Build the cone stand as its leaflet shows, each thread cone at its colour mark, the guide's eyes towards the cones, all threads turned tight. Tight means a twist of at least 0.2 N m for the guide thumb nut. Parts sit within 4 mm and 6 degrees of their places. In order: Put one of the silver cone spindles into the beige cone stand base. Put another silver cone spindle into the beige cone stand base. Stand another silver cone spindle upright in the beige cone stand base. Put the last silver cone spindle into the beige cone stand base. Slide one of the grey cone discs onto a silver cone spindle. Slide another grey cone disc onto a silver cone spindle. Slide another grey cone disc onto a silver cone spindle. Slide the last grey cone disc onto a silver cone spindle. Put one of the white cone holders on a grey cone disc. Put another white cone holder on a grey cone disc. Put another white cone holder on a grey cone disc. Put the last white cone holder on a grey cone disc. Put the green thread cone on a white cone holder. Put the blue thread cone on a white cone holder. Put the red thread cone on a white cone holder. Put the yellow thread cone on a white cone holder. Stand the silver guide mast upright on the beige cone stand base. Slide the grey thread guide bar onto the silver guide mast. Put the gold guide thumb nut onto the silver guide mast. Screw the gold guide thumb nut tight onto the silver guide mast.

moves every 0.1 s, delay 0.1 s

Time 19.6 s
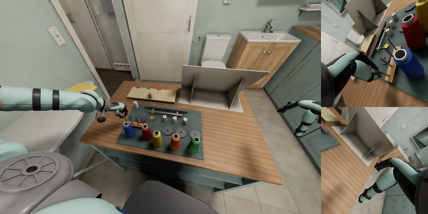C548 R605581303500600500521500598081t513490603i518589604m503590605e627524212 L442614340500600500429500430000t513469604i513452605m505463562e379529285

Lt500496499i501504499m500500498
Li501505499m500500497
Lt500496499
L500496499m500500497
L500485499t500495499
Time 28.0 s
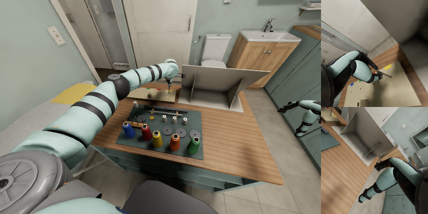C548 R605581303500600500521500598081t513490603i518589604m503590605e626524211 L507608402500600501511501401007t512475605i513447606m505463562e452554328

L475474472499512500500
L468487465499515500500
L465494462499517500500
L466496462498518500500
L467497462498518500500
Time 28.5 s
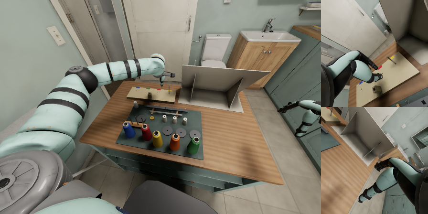C548 R605581303500600500521500598081t513490603i518589604m503590605e626524211 L492599385500600502484502401007t512475605i513447606m505463562e420547324

L466497462498518500500
L466497462499517500500
L466497461499517500500
L466497461498518500500
L467497462498518500500
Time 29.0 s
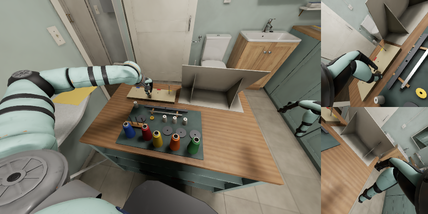C548 R605581303500600500521500598081t513490603i518589604m503590605e626524211 L474598365500600501453501412007t512475605i513447606m505463562e394541309

L467497462499518500500
L466497462499518500500
L468499463499517500500
L470503465499516500500
L477509473499512500500
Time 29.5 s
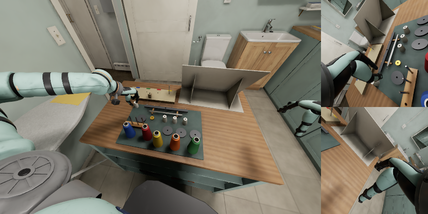C548 R605581303500600500521500598081t513490603i518589604m503590605e627524212 L456598344500600501427501432007t512475605i513447606m505463562e380529288

L486517483499508500500
L492519491
L497514497
L500506499499501500500
L500501498
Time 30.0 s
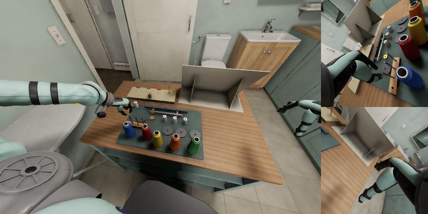C548 R605581303500600500521500598081t513490603i518589604m503590605e627524212 L451606338500600500420500440007t512475605i513447606m505463562e379529285

L499499498
hold
hold
hold
hold
L500499499
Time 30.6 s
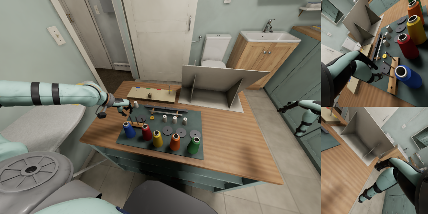C548 R605581303500600500521500598081t513490603i518589604m503590605e627524212 L450606338500600500420500440007t512475605i513447606m505463562e379529286

L501499499
hold
hold
hold
L501507500
L502515500
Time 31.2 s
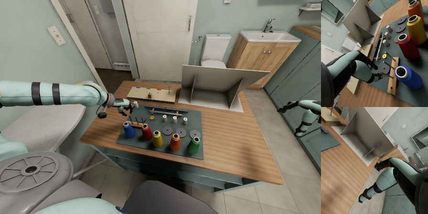C548 R605581303500600500521500598081t513490603i518589604m503590605e627524212 L451607338500600500420500440007t512475605i513447606m505463562e379530287

L501516500
L500513499
L500507499
hold
hold
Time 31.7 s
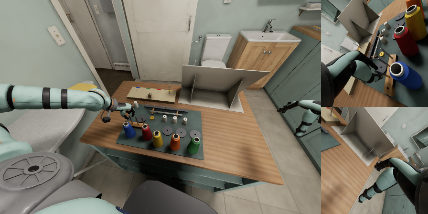C548 R605581303500600500521500598081t513490603i518589604m503590605e627524211 L451614338500600500420500440007t512475605i513447606m505463562e380533289

Lt500496500i500504500
Lt500496499i500503499
Lt501493498i501507498m500500498
Lt500499500i500501500m500501500
Lt500496499i500504499
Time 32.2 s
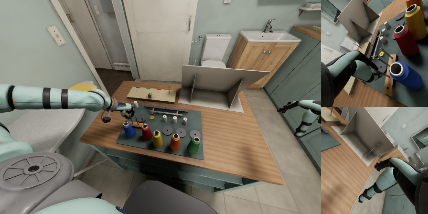C548 R605581303500600500521500598081t513490603i518589604m503590605e627524212 L451614338500600500420500440000t513470604i513452605m505463561e380533289

Lm500500498
Lt500496499m500500497
Li500503499
Lm500500497
hold
Lm500500498
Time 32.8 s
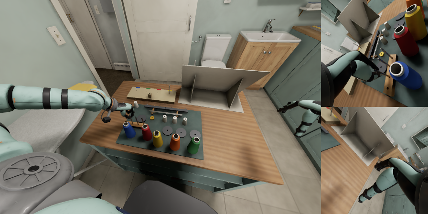C548 R605581303500600500521500598081t513490603i518589604m503590605e627524212 L451614338500600500420500440000t513468604i514453604m505463557e380533289

L499496498m500500498
L499484498
L500469499
L501459501501499501500
L502457503500498500500
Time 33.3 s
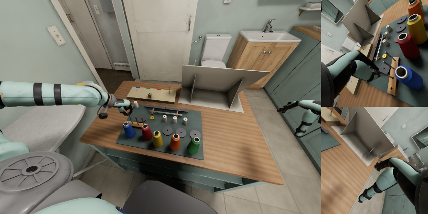C548 R605581303500600500521500598081t513490603i518589604m503590605e627524211 L451602339500600501420500440000t513468604i514453604m505463556e379528285

L505470507500496500500
L507487512500493500500
L510497519500489500500
L513499525500486500500
L515500529500484500500e513514528
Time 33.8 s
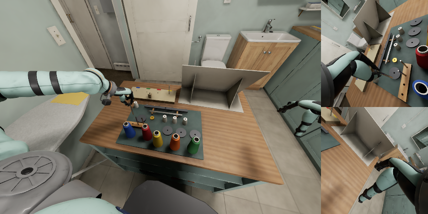C548 R605581303500600500521500598081t513490603i518589604m503590605e627524212 L456595348500600500431499427000t513468604i514453604m505463556e382531291

L516500530501483500500
L517499531502482500500
L517499531501482500500
L517499531501482500500
L517500531501482500500
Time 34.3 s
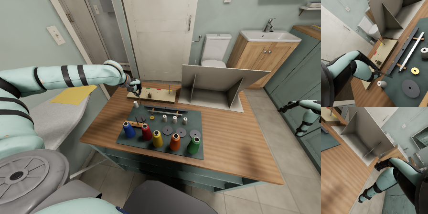C548 R605580303500600500521500598081t513490603i518589604m503590605e626524211 L465595365500600499459499409000t513468604i514453604m505463556e392538306

L517500532501482500500
L517500532501482500500
L516500531502482500500
L516500531502482501500
L517500531501482501500
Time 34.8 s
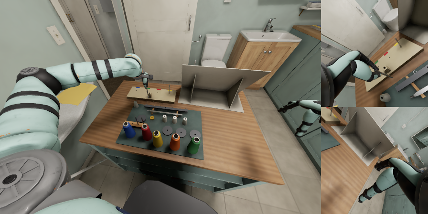C548 R605580303500600500521500598081t513490603i518589604m503590605e626524211 L474596383500600499493499400000t513468604i514453604m505463556e409544320

L517500531501482500500
L516501531501482500500
L516501530501483500500
L514501527502485500500
L512502523502487501500
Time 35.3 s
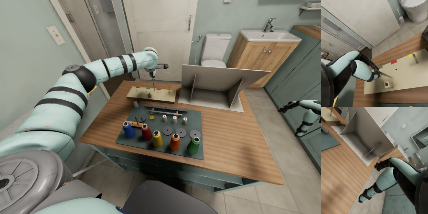C548 R605580303500600500521500598081t513490603i518589604m503590605e626524211 L483597400501600499525499403000t513468604i514453604m505463556e433548327

L509505516501490501500
L506508511501493500500
L502515506502496500500
L500520502502498500500
L499517500
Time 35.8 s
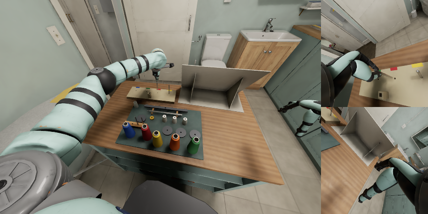C548 R605580303500600500521500598081t513490603i518589604m503590605e626524211 L486604407500600500537500407000t513468604i514453604m505463556e445552328

L499509500
L499503499
L499500498
hold
L499499499
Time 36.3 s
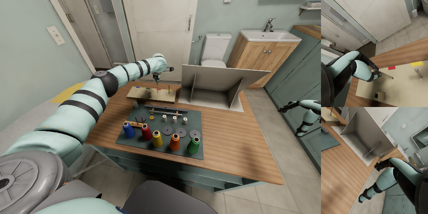C548 R605580303500600500521500598081t513490603i518589604m503590605e626524211 L486607407500600500537500407000t513468604i514453604m505463556e445554328

hold
hold
Lt501497499
hold
hold
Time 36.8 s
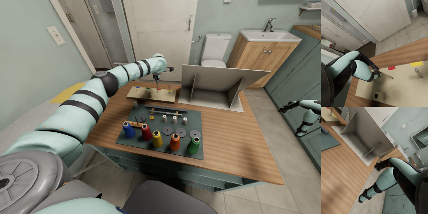C548 R605580303500600500521500598081t513490603i518589604m503590605e626524211 L487607407500600500537500407000t513468604i514453604m505463556e446554328

hold
L498498498
hold
hold
hold
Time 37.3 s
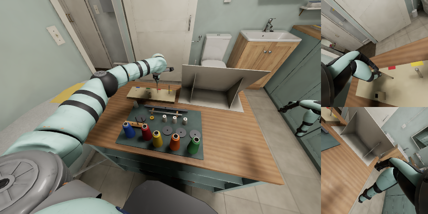C548 R605580303500600500521500598081t513490603i518589604m503590605e626524211 L486607407500600500537500407000t513468604i514453604m505463556e445554328

hold
L498499498
L498500498
L498501498
L499501498
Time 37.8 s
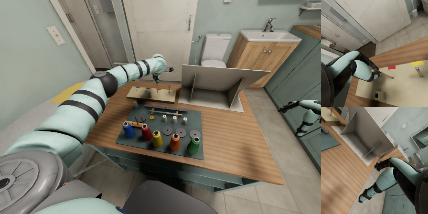C548 R605580303500600500521500598081t513490603i518589604m503590605e626524211 L486608407500600500537500407000t513468604i514453604m505463556e445554328

L499501498
L499501498e505499500
L499501499
L499501499
L499502498
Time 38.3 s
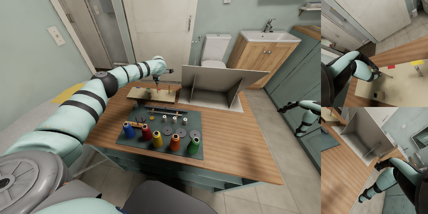C548 R605581303500600500521500598081t513490603i518589604m503590605e626524211 L486610407500600500537500407000t513468604i514453604m505463556e445555328

hold
hold
hold
L499495499
L499492499
L499493499
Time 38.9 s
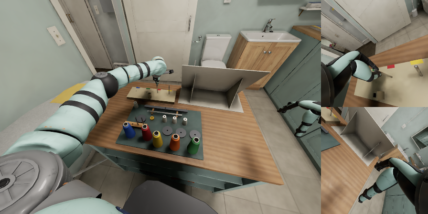C548 R605581303500600500521500598081t513490603i518589604m503590605e626524211 L486610407500600500537500407000t513468604i514453604m505463556e445554328

L499495498
L499496498
hold
hold
L499498499
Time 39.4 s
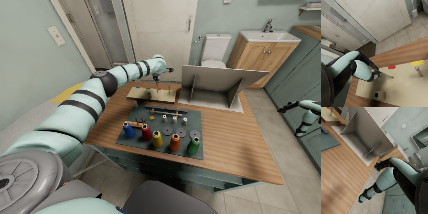C548 R605581303500600500521500598081t513490603i518589604m503590605e626524211 L486608407500600500537500407000t513468604i514453604m505463556e445554328

hold
hold
hold
hold
hold
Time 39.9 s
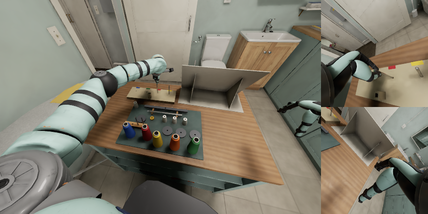C548 R605581303500600500521500598081t513490603i518589604m503590605e626524211 L486608407500600500537500407000t513468604i514453604m505463556e445554328

L498499499
L498500499
L499501499
L499501499
L499501499
L499501499
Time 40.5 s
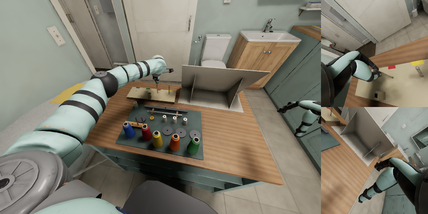C548 R605581303500600500521500598081t513490603i518589604m503590605e626524211 L486609407500600500537500407000t513468604i514453604m505463556e445554328

L499501499
L499501499
L499501499
L499501498
L499500498
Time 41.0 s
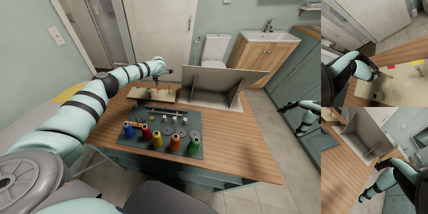C548 R605581303500600500521500598081t513490603i518589604m503590605e626524211 L486611407500600500537500407000t513468604i514453604m505463556e446555328

hold
hold
L499501498
L500504498
L500506498
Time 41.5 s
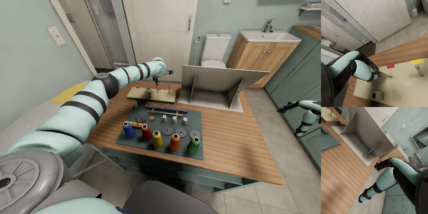C548 R605581303500600500521500598081t513490603i518589604m503590605e626524211 L486612407500600500537500407000t513468604i514453604m505463556e446556328

L500506498
L499505498
L499504499
hold
hold
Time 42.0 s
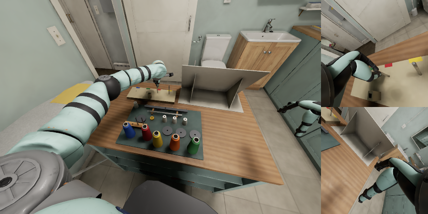C548 R605581303500600500521500598081t513490603i518589604m503590605e626524211 L486615407500600500537500407000t513469604i514452604m505463556e447558328

hold
Lt500499500i500501500
Lt500501500i500499500
hold
Lt500502500i500498500
Lt500502500i500497500
Lt500502500
Lt500503500m500500502
Lt500503501i499498501m500499503
Lt500503501i499498501m500500503
Li499498500m500499503
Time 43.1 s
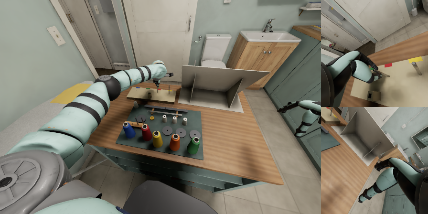C548 R605581303500600500521500598081t513490603i518589604m503590605e626524211 L486615407500600500537500407005t513473604i513448605m506463558e447558328

L499491498i500499500m500500502
L499477498t500501500m500500502
L497467492
L494464480m500500502
L491471467e467479499
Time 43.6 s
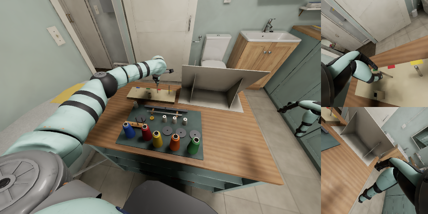C548 R605581303500600500521500598081t513490603i518589604m503590605e626524211 L485605404500600501537501407007t513475605i513447605m506463561e439551328

L488485456
L486494451
L486496450
L487497450
L487497450
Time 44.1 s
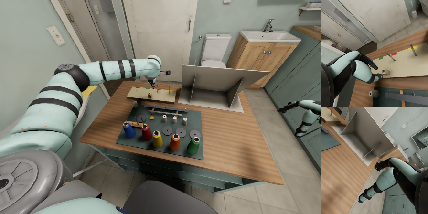C548 R605581303500600500521500598081t513490603i518589604m503590605e626524211 L479599380500600502537502407007t513475605i513447605m506463562e419543324

L487497450
L487497450
L486497450
L486497450
L488499452498499501500
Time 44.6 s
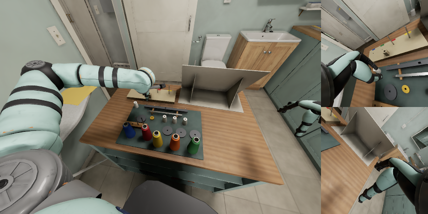C548 R605581303500600500521500598081t513490603i518589604m503590605e626524211 L472597353501600502537502407007t513475605i513447605m506463562e407538318

L489503455
L491510465
L494517478
L497518489
L498513496499500500500
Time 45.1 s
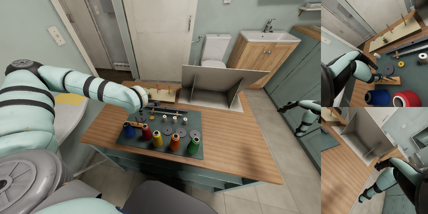C548 R605581303500600500521500598081t513490603i518589604m503590605e626524212 L468603335500600501537501407007t513475605i513447605m506463562e406539317

L499507498
hold
hold
L499499499
hold
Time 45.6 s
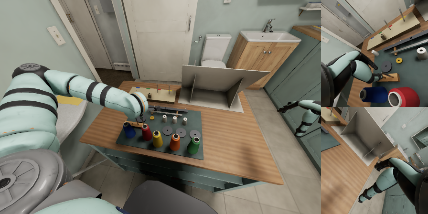C548 R605581303500600500521500598081t513490603i518589604m503590605e626524211 L468606334500600500537500407007t513475605i513447605m506463562e405540317

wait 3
L500499500
hold
L500499499
hold
hold
